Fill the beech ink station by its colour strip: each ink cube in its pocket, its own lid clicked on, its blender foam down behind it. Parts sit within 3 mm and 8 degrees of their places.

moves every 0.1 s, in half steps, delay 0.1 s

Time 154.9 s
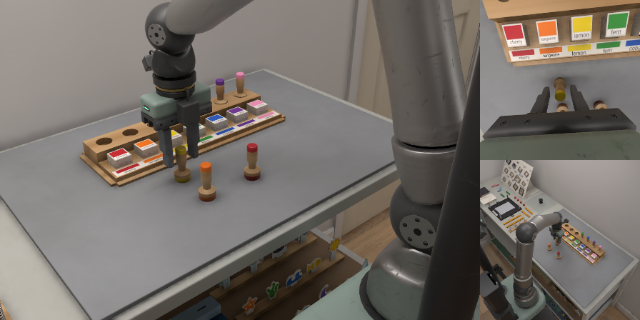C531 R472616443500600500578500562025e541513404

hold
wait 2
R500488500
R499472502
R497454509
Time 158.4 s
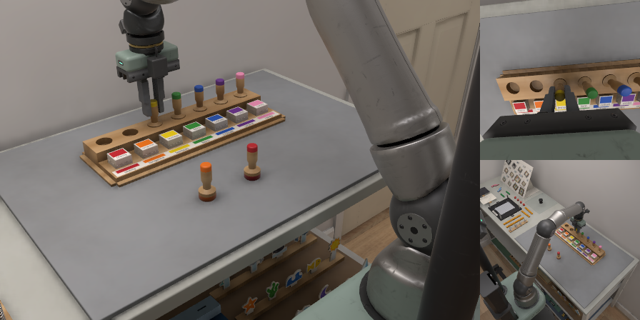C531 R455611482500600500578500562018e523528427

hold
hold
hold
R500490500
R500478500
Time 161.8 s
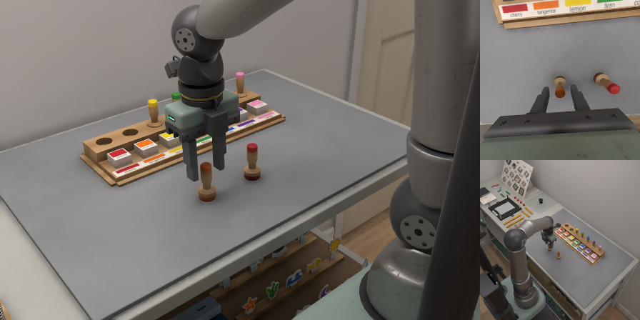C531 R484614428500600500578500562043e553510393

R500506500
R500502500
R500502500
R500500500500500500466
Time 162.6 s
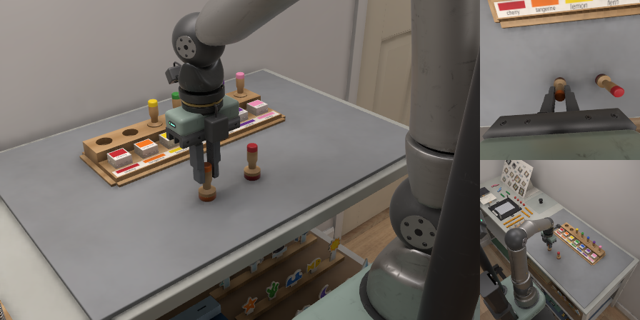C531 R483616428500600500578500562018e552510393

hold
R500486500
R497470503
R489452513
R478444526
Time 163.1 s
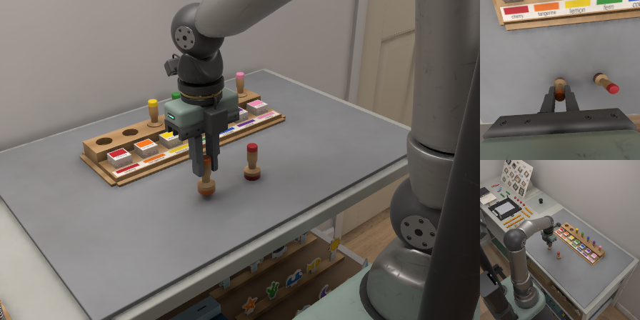C531 R483611429500600500578500562018e554510392

R459446547
R442458566
R431474577
R430486581
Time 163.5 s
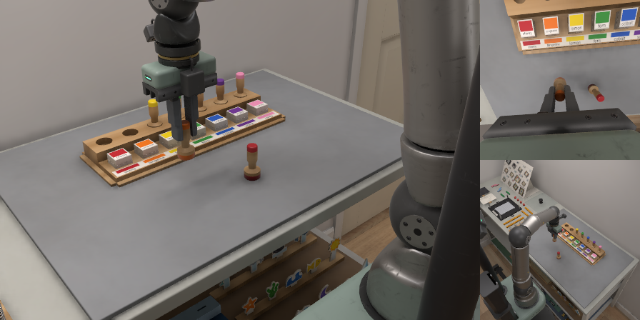C531 R473600441500600499578500562018e549511397

R429496582
R429500582
R429502582
R430506581
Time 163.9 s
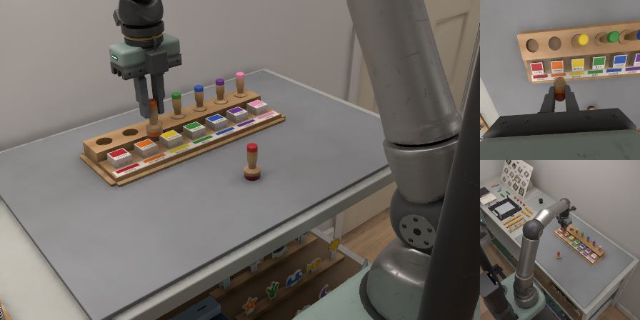C531 R457599459501600499578500562018e533517411

R439510567
R451512552
R471518532
R488526515
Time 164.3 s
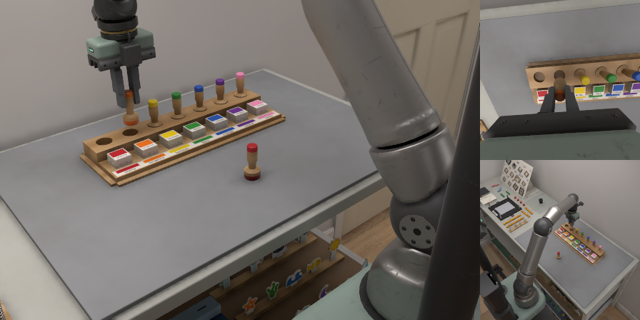C531 R445601472500600499578500562018e520527423

R499520504
R500512500
R501506498
hold
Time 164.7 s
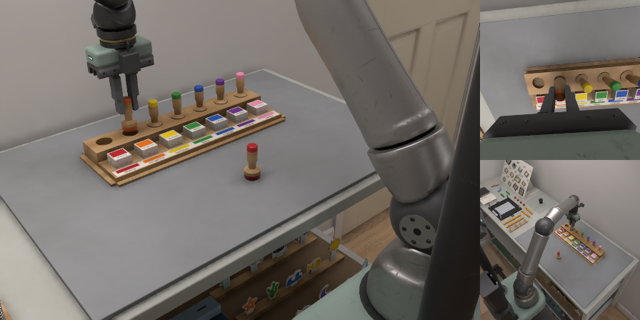C531 R444605473500600500578500562018e518529425

R500500500
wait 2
R500504500
R500510500
R500512500
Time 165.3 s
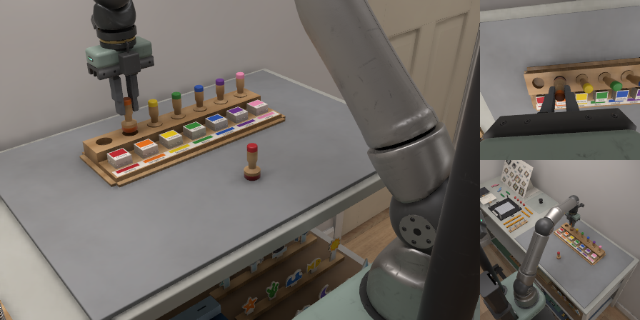C531 R444606473500600500578500562018e518529425

R500512500
R500510500
R500510500
R500512500
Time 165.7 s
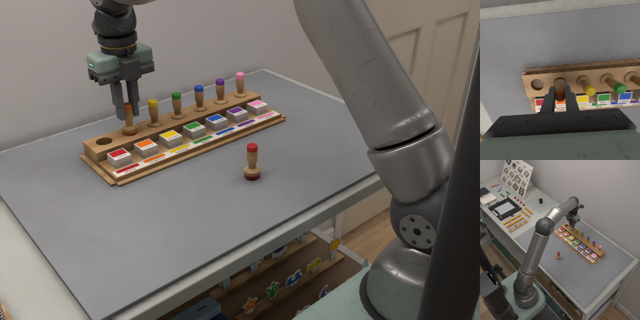C531 R444608473500600500578500562018e518529425

R500512500
hold
R500502500
hold
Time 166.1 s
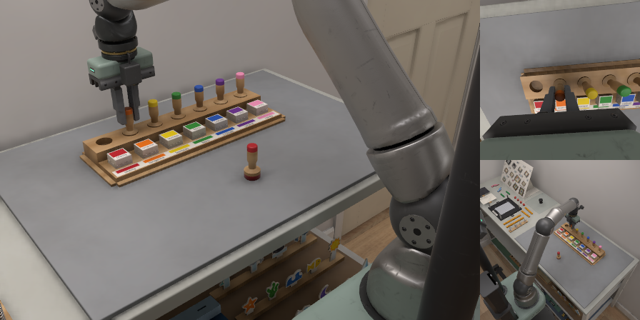C531 R444611473500600500578500562018e518530426

hold
R500500500500500500515
hold
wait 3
R500488500
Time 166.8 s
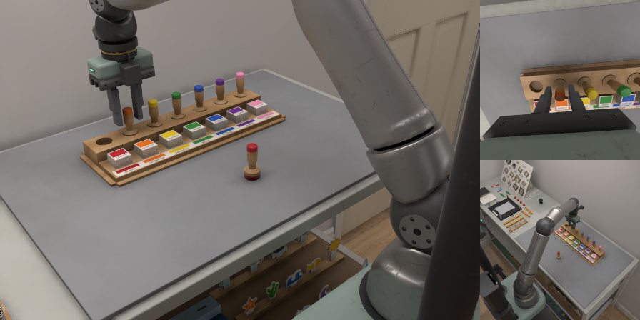C531 R444611473500600500578500562033e518530426

R500474500
R505458498
R513444494500500500510
R541450481
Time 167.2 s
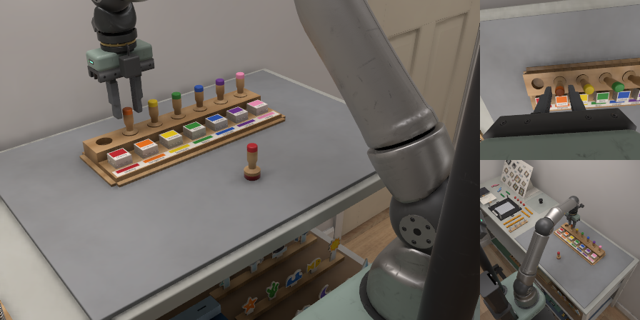C531 R445605473500600500578500562033e519529425

R573468465
R589484456
R592494453
R594500454
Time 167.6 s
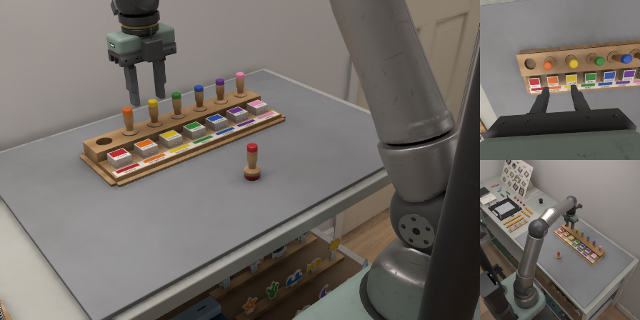C531 R458598466500600500578500562043e531519416

R594500454
R591500455
R592500453
R594504454
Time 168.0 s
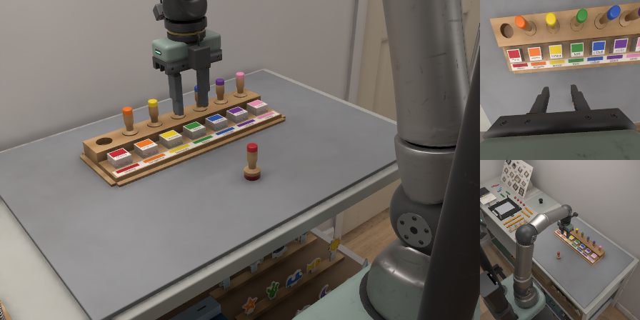C531 R479598456500600500578500562043e547512403

R591508455
R578516461
R562522470
R536526483
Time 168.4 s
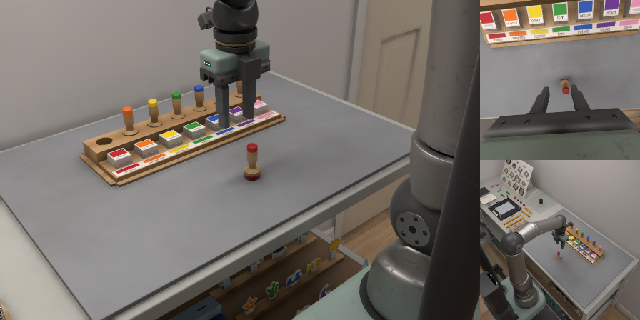C531 R498600446500600500578500562043e560509388

R514528492
R503524499
R500514500
R500506500
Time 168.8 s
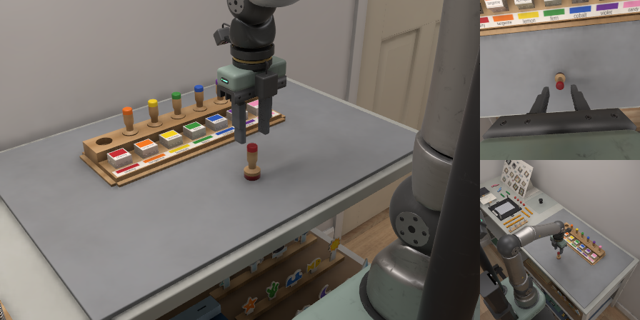C531 R503605444500600500578500562043e562509387

hold
R500500500
hold
hold
R500510500
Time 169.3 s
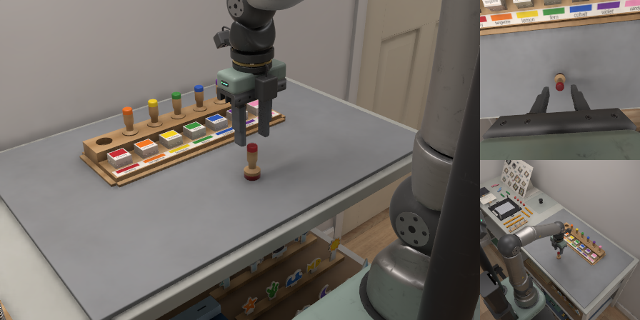C531 R503606444500600500578500562043e562509387

R501522498
R500530500
R500532500
R500528500
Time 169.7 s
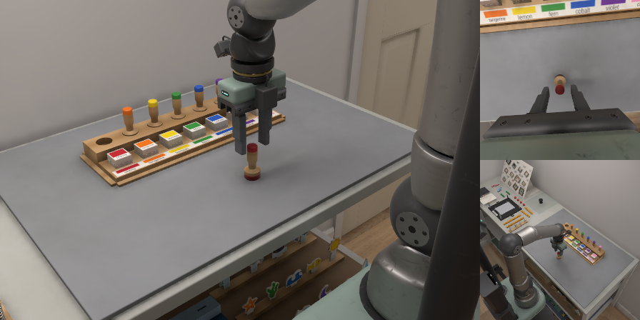C531 R503611444500600500578500562043e561509388

R500522500
R500514500
R500508500
hold
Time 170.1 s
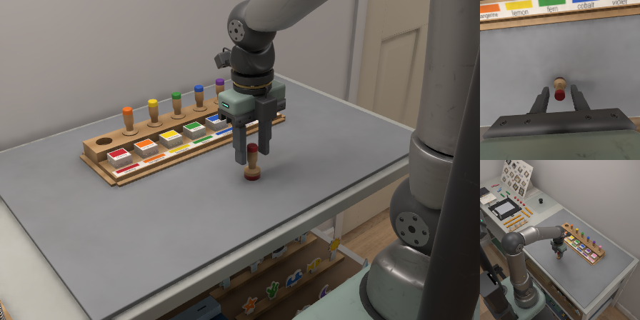C531 R503615444500600500578500562043e559510391

hold
R500500500500500500466
hold
hold
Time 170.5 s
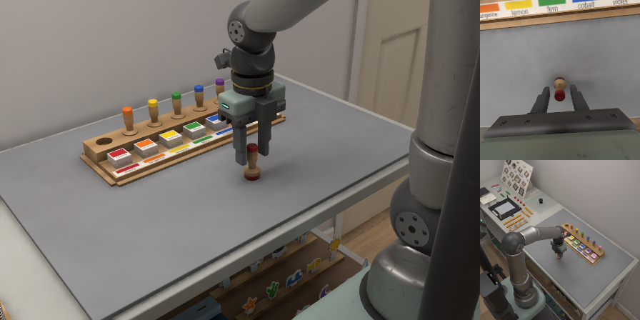C531 R503616444500600500578500562025e559510391

hold
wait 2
R500486500
R496470500
R483454505
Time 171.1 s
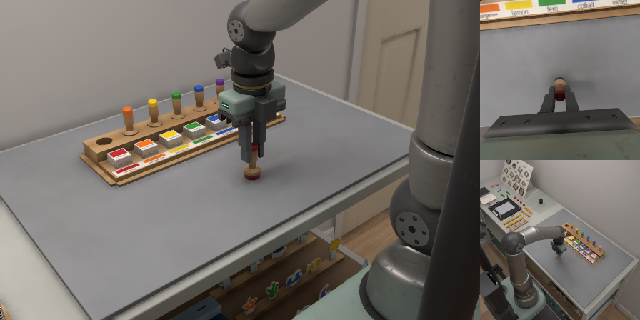C531 R503615444500600500578500562018e559510390

R464444510
R435448519
R411460527
R400474529
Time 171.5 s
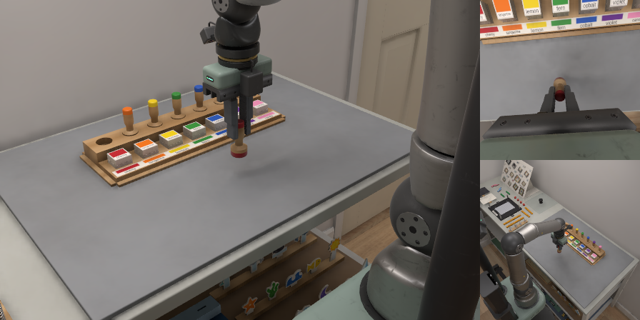C531 R495603446500600500578500562018e557510392

R398484528
R396492532
R395498531
R395500529
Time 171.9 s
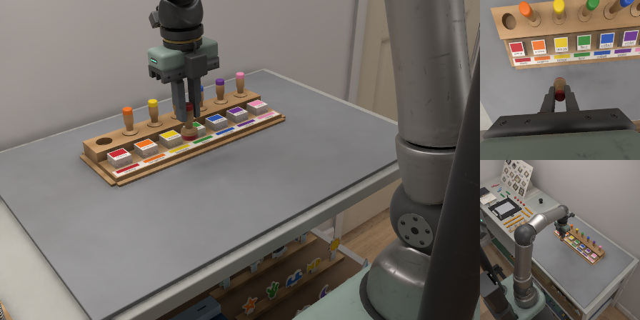C531 R472599453501600500578500562018e543513405

R395502531
R395504531
R398506528
R412508525
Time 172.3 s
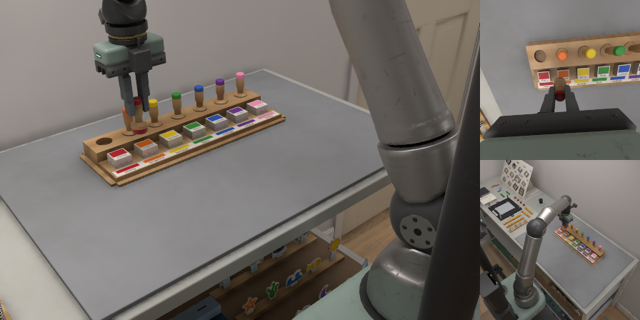C531 R449599460501600499578500562018e526522417

R430512521e447546534
R459520513
R483526506
R496520500
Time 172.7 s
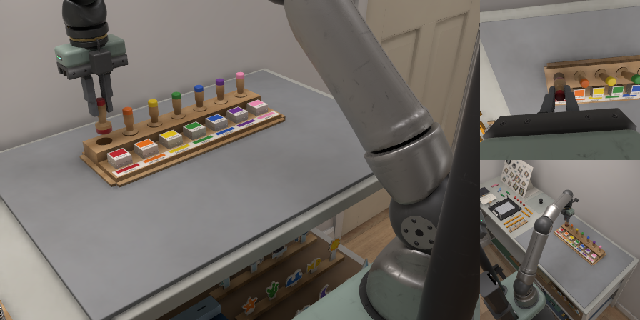C531 R434602464501600500578500562018e513532424

R500512500
R502506501
hold
hold
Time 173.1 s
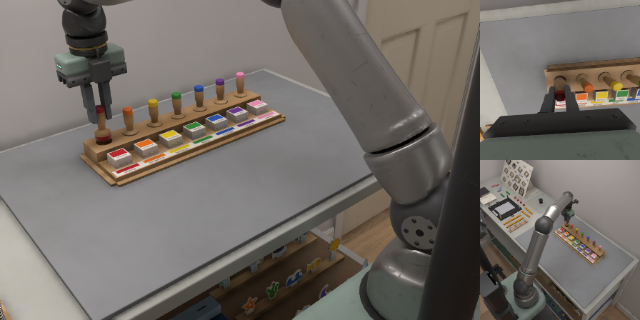C531 R433605464500600500578500562018e513532424

hold
R500502500
R500506500
R500510500
R500512500
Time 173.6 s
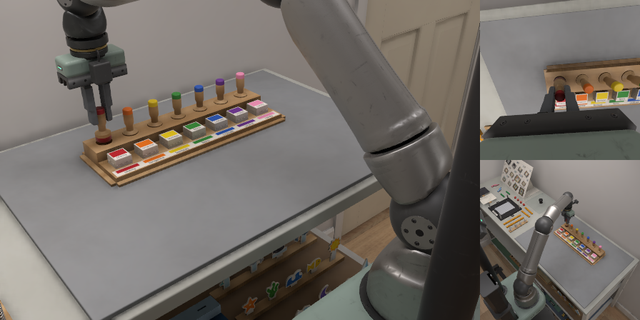C531 R433606464500600500578500562018e513532424

R500512500
R500512500
R500512500
R500512500
